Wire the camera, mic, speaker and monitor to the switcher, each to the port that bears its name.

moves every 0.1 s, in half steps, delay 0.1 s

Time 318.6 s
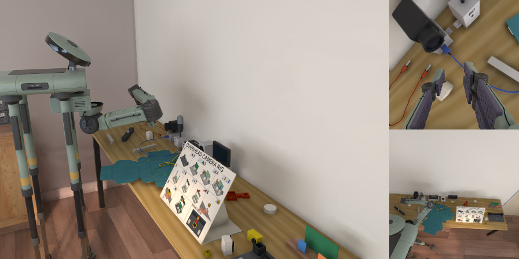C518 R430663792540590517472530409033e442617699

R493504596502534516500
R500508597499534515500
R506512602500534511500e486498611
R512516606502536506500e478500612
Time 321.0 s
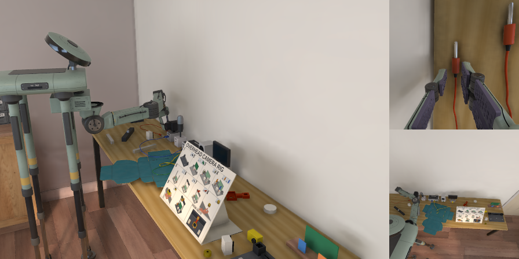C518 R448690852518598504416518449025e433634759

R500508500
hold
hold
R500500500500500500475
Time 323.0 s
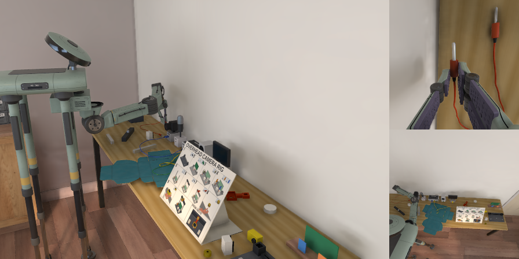C518 R444674853518598505416518449013e431627761

R457402492e487448498
R454404484
R452406479
R451408470
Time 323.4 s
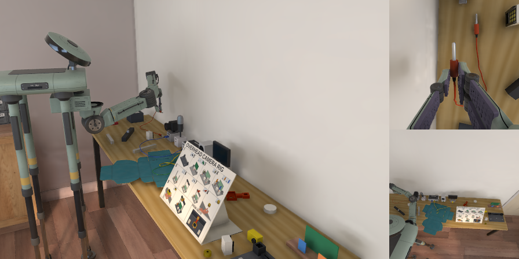C518 R434653851518598505416518449013e428615761

R451412464e493454481
R451418456501500502500e497454473
R452422447500498500500e501458466
R453430438501490497500e506464456
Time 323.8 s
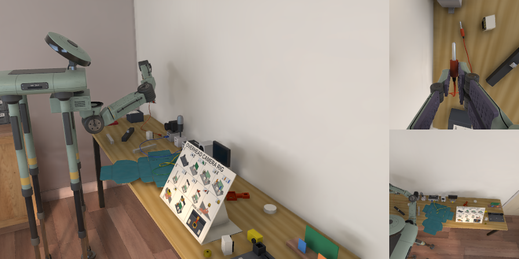C518 R424634843518598506416518449013e427605757

R454436429502482495500e512466443
R460448417504474492500e518474430
R467462408503470490500e525484419
R483484404502468489500
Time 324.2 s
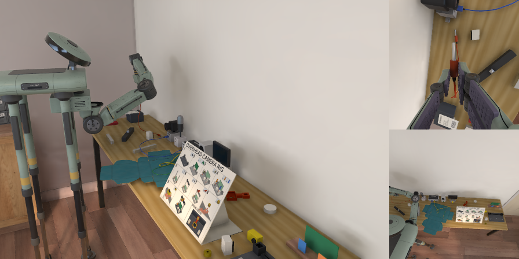C518 R414622827522597511425524438013e430598745

R502502408504468486500
R519520415504466486500e529524403
R530534428502466487500e520516393
R539544437499466485500e517526398
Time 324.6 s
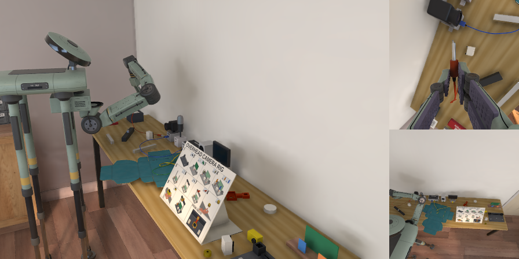C518 R416623808529594521445534423013e436601725

R545548446499466485500e518544413
R547550452497466486500e514548419
R548552456496466489500e503534412
R547552460495466491500e499538420
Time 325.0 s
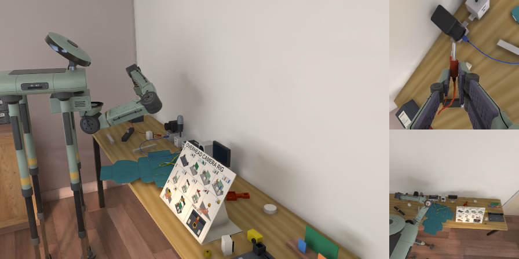C518 R425633797533590528470538412013e440608705

R549554459493464492500e502556427
R550556461494464494500e501568436
R550556461494464496500
R549560459495464498500
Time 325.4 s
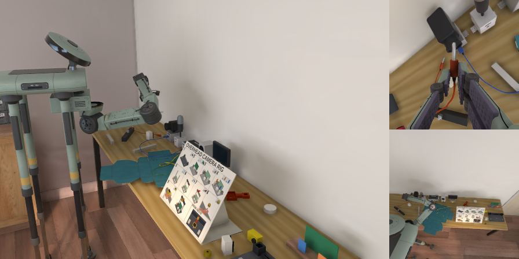C518 R436645789529590532496535406013e440619689

R547562458497464497500
R545568452497464497500
R540572446499464498500e467580429
R530576441501464497500e456580429
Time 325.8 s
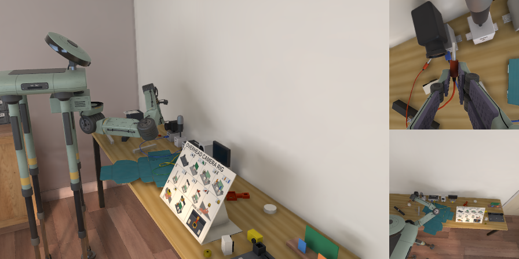C518 R446659779522590537522532408013e437637675

R518578436501466497500e448584431
R510580444501470497500e446578438
R507578453502476499500
R512568473502484499500
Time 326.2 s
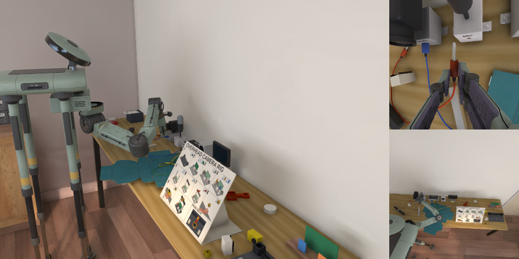C518 R449675767514589543543533416013e427655661

R518556491500492500500
R523538505498496501500
R520524508
R512510504
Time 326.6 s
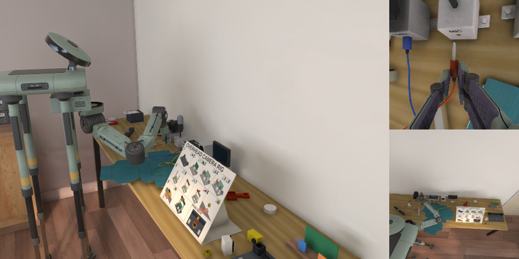C518 R453686765510589544548534419013e422664658

hold
hold
hold
hold
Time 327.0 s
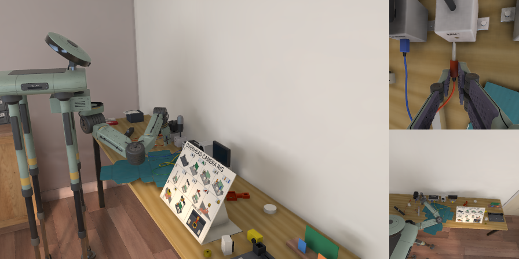C518 R454687766511589544548534419013e422664658

R503500503495498510500
R506500504489498523500
R508500504485498529500
R510500505486500526500
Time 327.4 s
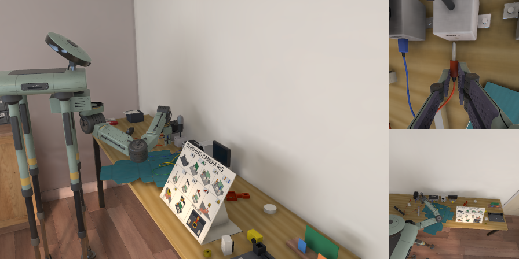C518 R455687766500592539545535418013e425662661

R508500504491500518500
R505500502495500510500e510486511
R508500504
R510500505
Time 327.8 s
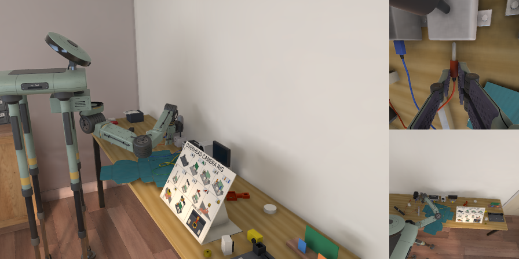C518 R457687767489594533541535416013e430658667

R513500506
R513500506501500497500
hold
hold
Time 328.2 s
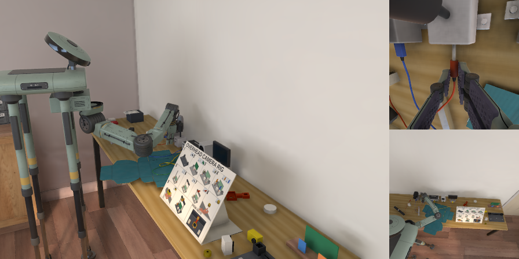C518 R458687768490594533542534416013e431657668

hold
hold
hold
hold
R505500502
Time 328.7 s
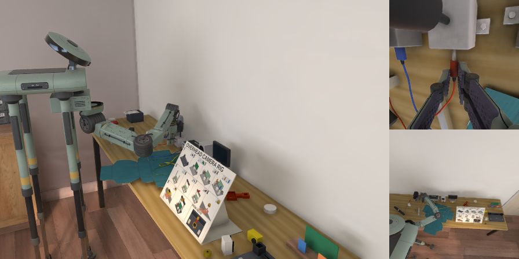C518 R459687768490594534542534416013e431657668

R511500507
R513500508
R513500508
R515500507501500497500
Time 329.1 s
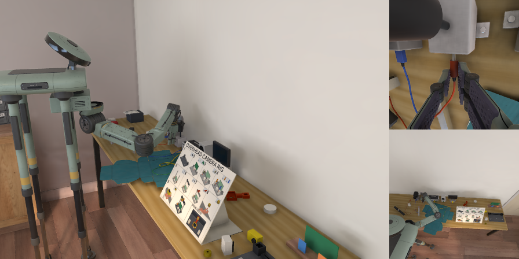C518 R461687769490594533542534416013e432657670

R516500509
R519500510
R521502512502502495500
R522502514
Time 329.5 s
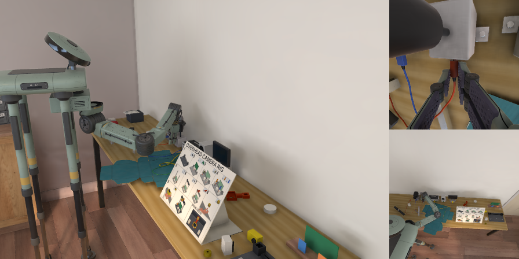C518 R462687770489594532542534416013e433657671

R522502514504500494500
R522504514504500494500
R524504513
hold
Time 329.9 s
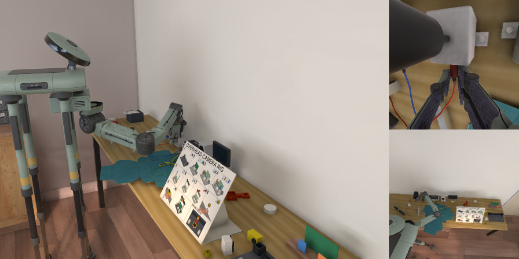C518 R464687770489594532542534416013e434656673

R524504513
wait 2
R516502509504502494500
R508502506503502497500
R501502504e497496492
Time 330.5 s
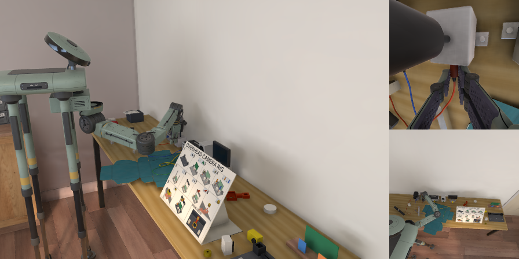C518 R464687770489594532542534416013e434656673

R496502501
hold
R496500501
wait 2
R500500500500500500500
hold
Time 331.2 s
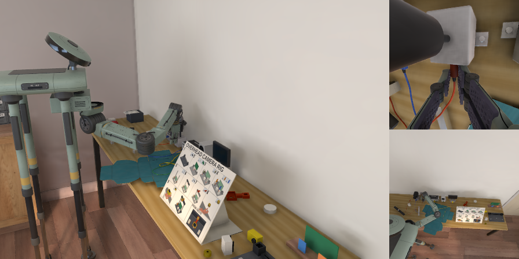C518 R464687770490594533541534415013e434656672

hold
hold
R500500500
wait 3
R500500500500500500511
hold
hold
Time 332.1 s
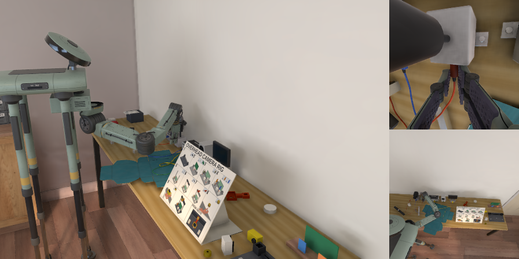C518 R464687770490594533541534415014e434656672

hold
hold
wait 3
R490486491500500500476
R478470480
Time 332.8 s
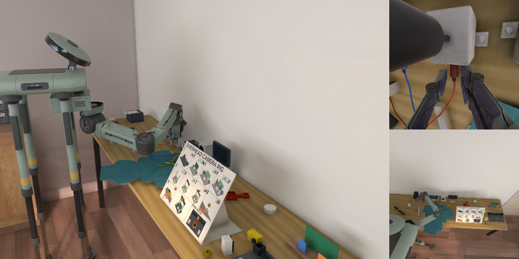C518 R464687770490594533541534415024e434656672

R465452474
R452440479501502496515
R438436499504504486500e489468476
R426438526504506475500e499460485
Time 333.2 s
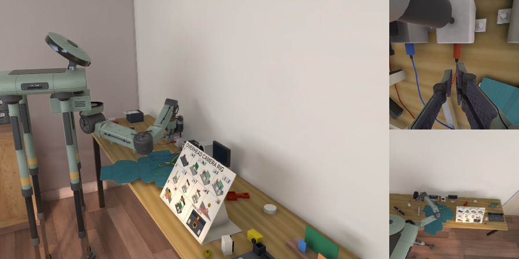C518 R457677766492594533541533415003e431653667

R425446552506510470500e512456509
R435460568508512469500e523458528
R445466583509514471500
R450476594507514476500
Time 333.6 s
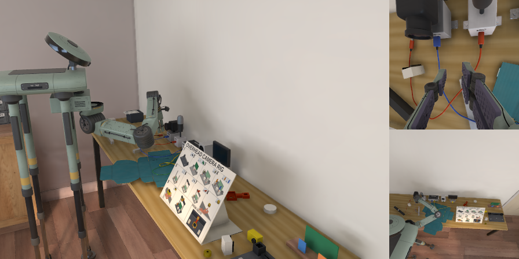C518 R442666775514592537542529414031e433643668

R460480603500516483500
R468488607494518489500
R478498607486516496500
R484508605480514503500e515446656
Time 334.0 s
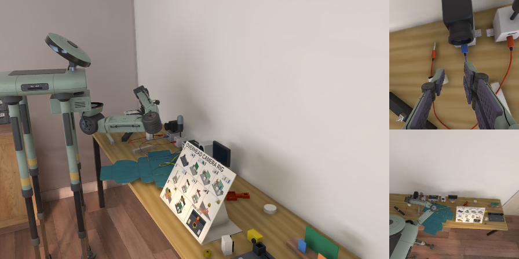C518 R433662796530589535535523409033e442630692

R489526601475512507500e503462652
R493542587475510507500e492484634
R502558565478508504500e490504603
R510560541485506501500
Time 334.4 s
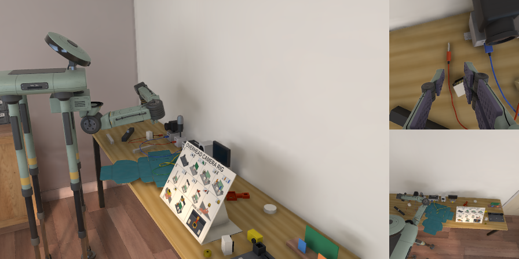C518 R430667817530594516526508404033e443622724

R514554523491502503500
R514542510
R510524503
R504508501500500500500
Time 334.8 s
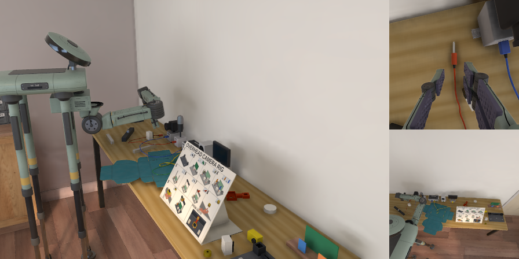C518 R432678823528596507523500403033e442626733

hold
hold
R504512501499500503492
R511526500498500507500
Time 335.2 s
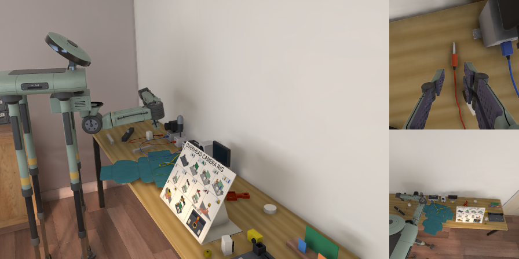C518 R432679823528596507523500403033e442627733

R516542503498498511500
R518548504498498513500
R514548504498498511500e502524499
R510538503498498507500
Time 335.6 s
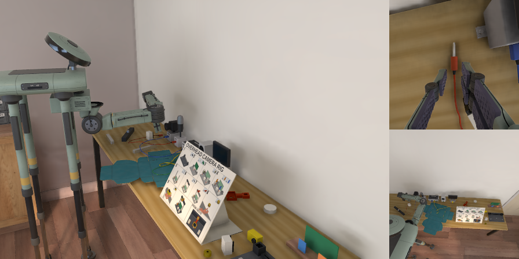C518 R435686824521598505524500403025e443633733

R505528502499498504500
R503518501501500502500
R500510500
hold
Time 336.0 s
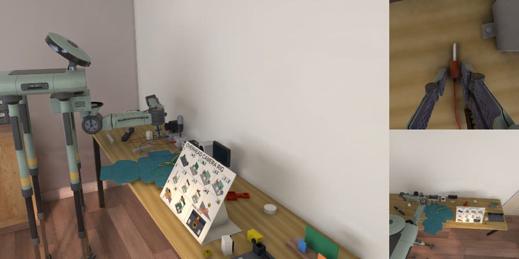C518 R437693825517598505525500403025e443636733

hold
R500502500500500500475
hold
hold
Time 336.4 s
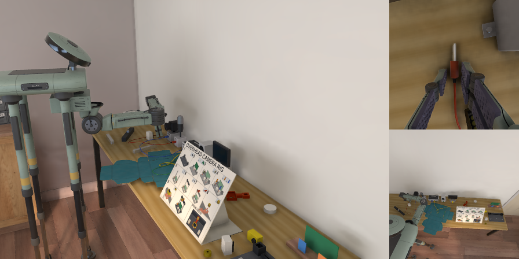C518 R437693824518598505525500403023e443636733

hold
hold
R500500500
hold
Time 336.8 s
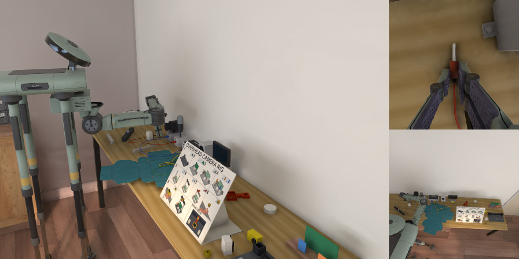C518 R437693824518598505525500403014e443636733

hold
hold
hold
R498482501
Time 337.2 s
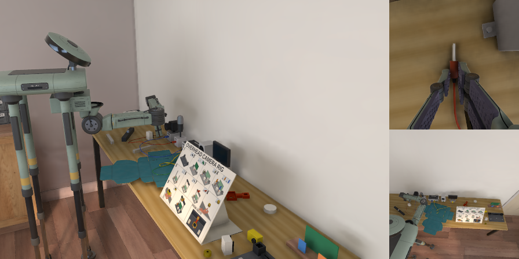C518 R437693824518598505525500403013e443636733

R496462499
R486442496
R479428495
R468412494505498496500e496450495
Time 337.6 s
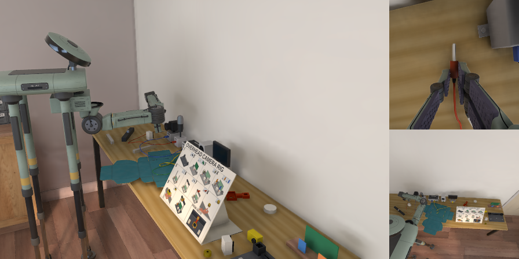C518 R435684824518598505525501403013e443633733

R461404491507498491500e495444491
R457402487511496488500e493444487
R457404487512496487500e493448486
R461404484512496487500e492450484
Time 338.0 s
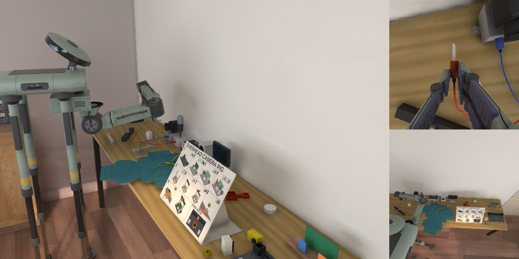C518 R427664822524596512527505404013e442622731

R466406476512496487500e492452477
R480416456511496488500e495458455
R498434435509496488500
R522466418504494488500
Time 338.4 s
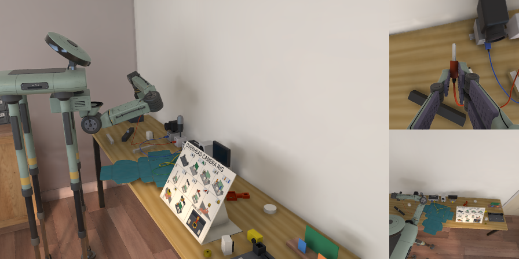C518 R421645814533592522531511406013e441612725

R543500411500494487500e503508399
R553524411497496491500e491496384
R555534415494496494500e487502390
R557540414492494494500e487522396
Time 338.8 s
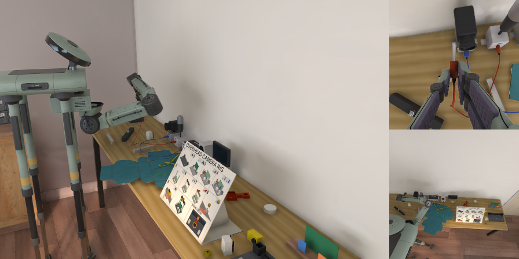C518 R430645796540589524535509407013e441611704

R555546417492494496500
R555548417493494498500
R554548417493494498500
R549548417494496500500e468546409
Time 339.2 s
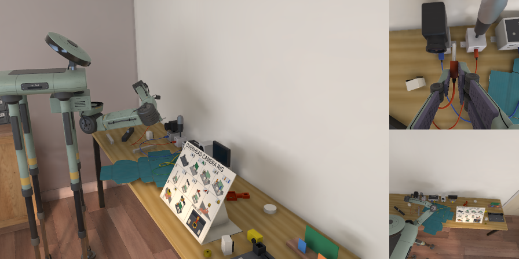C518 R441655779541589521540503408013e438619683

R547550416496496501500e459548406
R542548415496496501500
R541550411496496501500
R536550415498496501500
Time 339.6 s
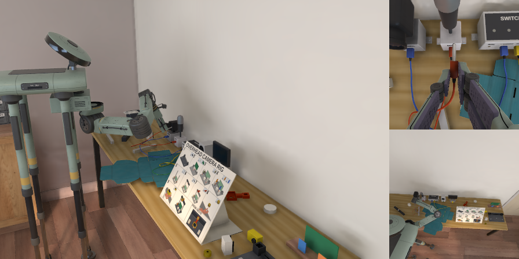C518 R451665761540590520543501410013e430630663

R534554416498496501500
R534556427e441542440
R533558442499500503500
R532554465
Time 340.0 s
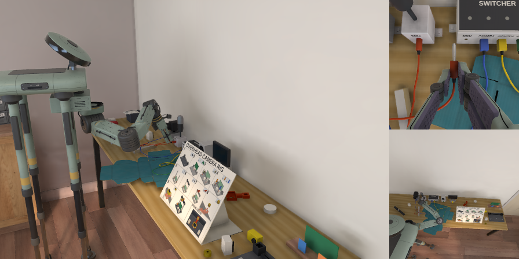C518 R459677744539590520545501411013e417642647

R532550482
R527536499
R521522505
R513508506
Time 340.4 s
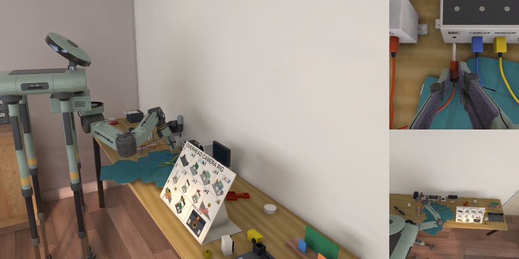C518 R465686741538590520545501411013e413648645

hold
R500500500
hold
R500500500499500503500
R503500501494500513500
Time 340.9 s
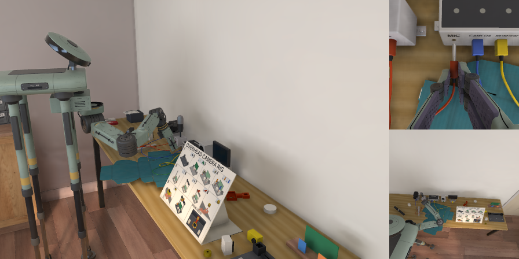C518 R466687742538590520545501411013e414648646

R506500504489500523500
R508500506486500526500
R508498506486500526500
R508498504490500519500
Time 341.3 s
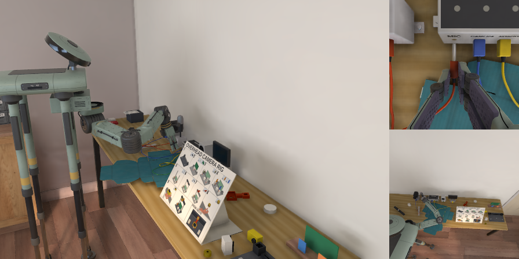C518 R467687742525596513545501411013e420645651

R506500504495500510500
R508500504
R510500505
R513500506
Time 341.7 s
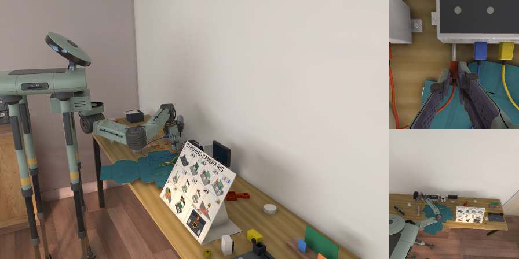C518 R469687743516598509545500411013e425642656

R513500506
hold
R503500501
hold
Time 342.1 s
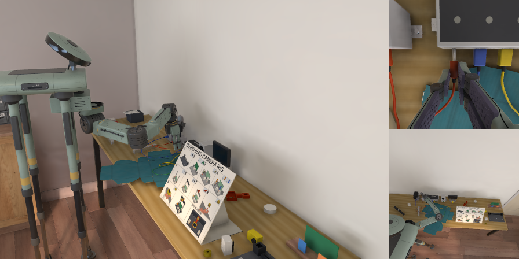C518 R471687744516598508545500411013e426642657

hold
R505500502
R510500505
R513500506
R513500508501500497500
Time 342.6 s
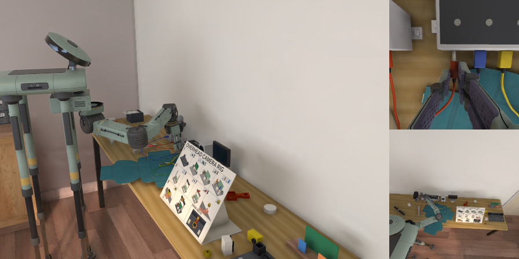C518 R472687745516598509545500411013e426642658

R515502507
R515502507501500497500
R518502509e504496505
R520502510502500495500e504494505
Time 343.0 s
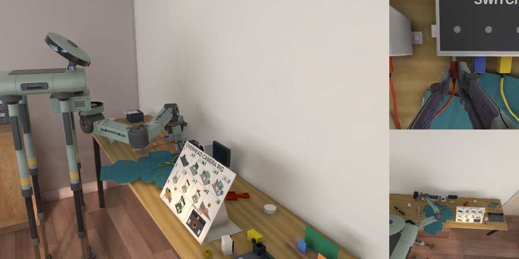C518 R474687745516598508545500411013e428642659

R520502510
R519502510
R521502512502500495500
R526504512
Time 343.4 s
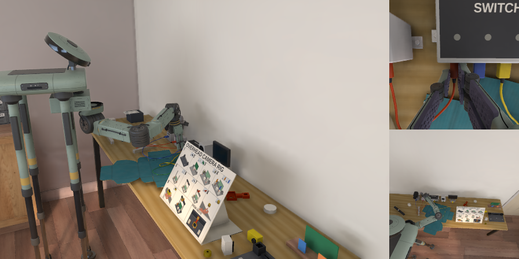C518 R476687746516598508545500411013e429641661

hold
hold
R515502507504500494500
R508502504502500495500
